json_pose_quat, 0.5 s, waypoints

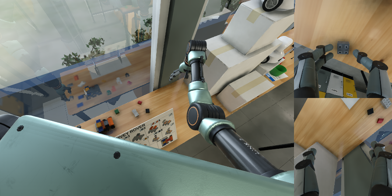R 614 -90 334, 0 0 -100, 0 100 0, 126, tips 0 -75 146, 12 74 147, -12 74 147. L 150 521 40, 0 -1 -100, -40 -92 1, 47, tips 0 33 146, 12 -31 147, -12 -31 146. Base. Camera 117 18 928, 47 11 -87, 24 -97 0
{"right": {"position": [0.614, -0.090, 0.334], "rotation": [0.001, 0.000, -1.000, 0.001], "gripper": 0.126, "thumb": [0.000, -0.075, 0.146], "index": [0.012, 0.074, 0.147], "middle": [-0.012, 0.074, 0.147]}, "left": {"position": [0.150, 0.521, 0.040], "rotation": [0.003, 0.979, -0.203, 0.000], "gripper": 0.047, "thumb": [0.000, 0.033, 0.146], "index": [0.012, -0.031, 0.147], "middle": [-0.012, -0.031, 0.146]}, "base": [0.000, 0.000, 0.000]}

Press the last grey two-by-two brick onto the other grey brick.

{"right": {"rotation": [0.001, 0.000, -1.000, 0.000]}, "left": {"position": [0.151, 0.521, 0.020], "rotation": [0.003, 0.979, -0.202, 0.000], "gripper": 0.030, "thumb": [0.000, 0.023, 0.146], "index": [0.012, -0.022, 0.147], "middle": [-0.012, -0.022, 0.146]}}
